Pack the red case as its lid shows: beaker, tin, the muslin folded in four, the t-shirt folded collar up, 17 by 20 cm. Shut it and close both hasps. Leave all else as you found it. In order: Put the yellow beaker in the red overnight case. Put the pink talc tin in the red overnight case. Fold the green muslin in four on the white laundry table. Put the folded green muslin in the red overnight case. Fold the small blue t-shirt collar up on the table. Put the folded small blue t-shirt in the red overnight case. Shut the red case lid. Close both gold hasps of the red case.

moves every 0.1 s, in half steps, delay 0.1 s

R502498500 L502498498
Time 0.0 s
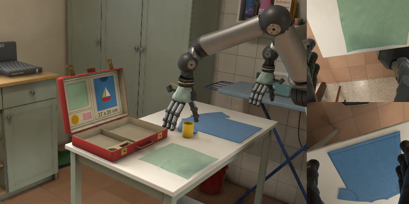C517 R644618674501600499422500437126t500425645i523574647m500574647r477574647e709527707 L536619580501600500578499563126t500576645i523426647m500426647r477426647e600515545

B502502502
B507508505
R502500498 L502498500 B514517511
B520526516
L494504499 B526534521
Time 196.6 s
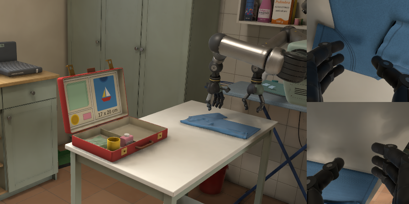C517 R650647736500600500596500472045t500468645i523530646m500531647r477530647e702543778 L595647735506599508428510431045t500532645i523470647m500470647r477470647e579549659

hold
hold
R498498502502504500500t500504500i500497500m500496500r500496500 L500498492500506500500t500496500i500503500m500504500r500503500
R495496507502508500500t500505500i500495500m500495500r500494500 L499496484500512502500t500495500i500505500m500505500r500505500
R490496512500510500500t500505500m500495500 L497496473500518502500t500495500m500505500
R487498518500514500500t500501500i500499500m500499500r500499500 L496496465500524502500t500499500i500501500m500501500r500501500
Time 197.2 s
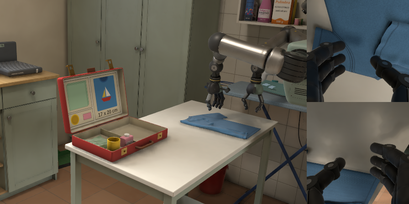C517 R649646738500600500595500468037t500472645i523527646m500527647r477526647e702543778 L595646732506600507423509437037t500528645i523473647m500473647r477473647e578548657

R485498524500520500500t500505499i500498500m500498500r500498500 L498494459499530504500t500495499i500502500m500502500r500502500
R483496527500524500500t500502500i500499500r500499500 L498494455499534504500t500498500e488476477
R481496527500524500500t500503500r500498500 L501494453499536504500t500497500
R481498527500524500500t500507498i500496499m500496499r500496499 L503496452499538504500t500493498i500504499m500504499r500504499
R481498525502524500500t500501500i500499500m500499500r500500499 L502496456499538504500t500499500i500501500m500501500r500501500
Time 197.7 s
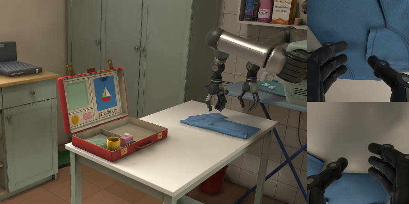C517 R644646745500600499586499449031t500475645i523525646m500525647r477523647e702544778 L595645720504600506407506464031t500525645i523475646m500476646r477476646e574542650

R481498525502526500500t500499500r500501500 L504496456499538504500t500501500
R479498525500524500500 L509494461499538504500
R480498523500524500500e488496498 L511496463498536502500
R480496521500524500500 L514496468498538502500
R480496519502524500500 L518498469500538502500
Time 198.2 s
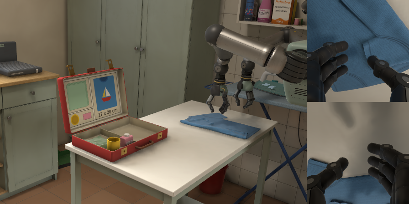C517 R638646752500600500572499430031t500475645i523524646m500524647r477524647e700544778 L597644711503600503400503500031t500525645i523476646m500476646r477476646e572538645

R481498517502524500500 L521498473500536502500
R481498515500526500500 L525498476500536502500e509484504
R479498514500526500500 L528498479500538502500
R479498514500524502500 L531500477500538502500
R477498514500524502500 L531500477500538502500
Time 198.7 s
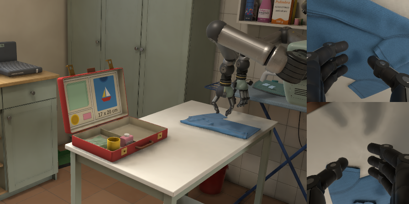C517 R632646757500600500553500415031t500475645i523524646m500524647r477524647e697545778 L604645705502600502406501534031t500525645i523476646m500476646r477476646e573534645

R477500514502524500500 L533500478500538502500
R479500512502524500500 L535498478500536502500
R479498512500524500500 L535500478500538502500
R479498512500524500500 L534500480500538502500
R480500510500524500500 L536500480498538500500
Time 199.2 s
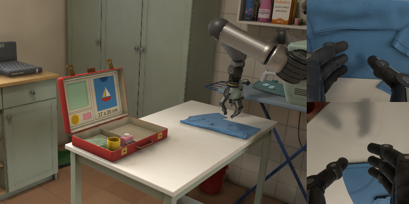C517 R626646761500600500532500405031t500475645i523524646m500524647r477524647e693546777 L613645699500600502424499565031t500525645i523476646m500476646r477476646e576531647

R480500510500524500500 L536500482498538500500e515488515
R480498508502524500500 L535500484500536500500
R482500509502524500500 L534500484500536502500
R484500507500524500500 L534500484500538502500
R485500505500524502500 L531500487500538500500
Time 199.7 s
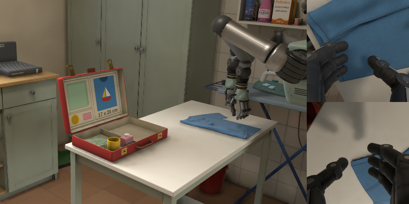C517 R621647764501600500510500400031t500475645i523524646m500524647r477524647e689548776 L622645695500600501452499588031t500525645i523476646m500476646r477476646e580529652

R485500505502524502500e485502495 L530500491498538500500
R485500503500524500500e483502495 L528500493498538502500
R486498501500524500500e483504495 L527502495500536502500
R486500499500524500500e483506495 L527502497500536500500
R484500497500524500500 L531502500498538500500
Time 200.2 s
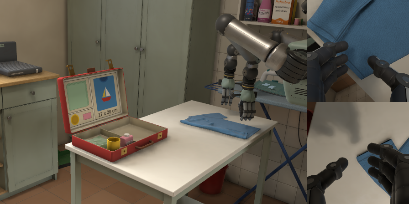C517 R617647765500600500487500401031t500475645i523524646m500524647r477524647e685548775 L630646694499600500485500599031t500525645i523476646m500476646r477476646e585527657

R485502495500524500500 L532504504498538500500
R485502495500526502500 L533504508500538500500
R483502495500526502500 L535504511500538500500
R483502493500524500500 L536506513500538500500
R483502491500524500500e478498490 L536506515498536502500e537498529
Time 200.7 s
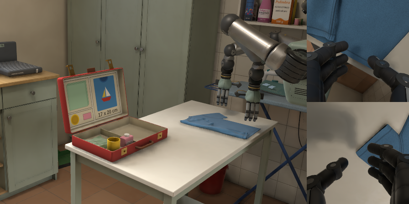C517 R612648764500600499464499407031t500475645i523524646m500524647r477524647e681551773 L639647697499600499521501598031t500525645i523476646m500476646r477476646e593527664

R484502489500524500500e478488488 L536506517498536502500e541500530
R482502488500524502500e479494490 L535506519498538500500e538502525
R484504487500524502500 L534506523500536500500
R486504487500520500500 L529506520500532500500
R490502488500516500500 L525504517500526500500e517516517
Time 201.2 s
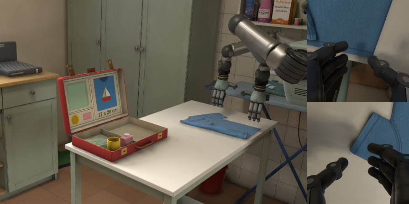C517 R608650762499600499444499417031t500475645i523524646m500524647r477524647e677550771 L648649703498600497553503585031t500525645i523476646m500476646r477476646e603528671

R492500490500512500500 L518504512500520500500e506522513
R493500493500510500500 L513502506500514500500e502522511
L507500503
L502500498500502500500
hold
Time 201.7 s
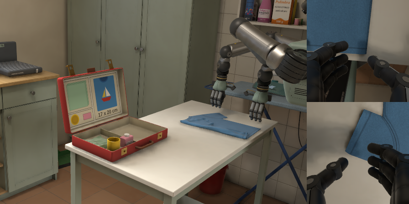C517 R606650760499600499439499421031t500475645i523524646m500524647r477524647e675551770 L651650705498600497562504579031t500525645i523476646m500476646r477476646e604531674

L500498498
L500498498
R500502498500500502500 L500502498
R500506498 L500508498
R498512498 L502512498500500498500
R498518498498500500500 L502518498502500498500
R498522498498500502500 L502524498e491530506
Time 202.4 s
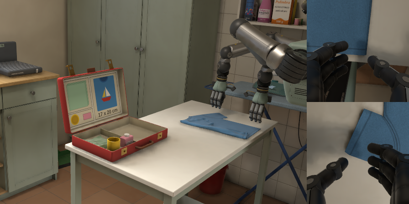C517 R606652760498600498439498421031t500475645i523524646m500524647r477524647e675553770 L651652706498600497562503579031t500525645i523476646m500476646r477476646e604533674

R498526500 L504526499e484544507
R498528500 L504528499e488544508
R500528498 L500528498e489540506
R501524496 L499526496e487538504
R501518496 L501520496e489532502
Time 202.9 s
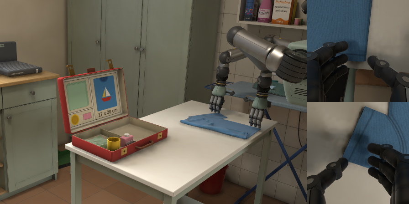C517 R606660761498600497439497421031t500475645i523524646m500524647r477524647e674557770 L652660706498600498562502579031t500525645i523476646m500476646r477476646e601544676

R501514496 L501514496
R500508498 L500510498
hold
R500502498 L500502498
hold
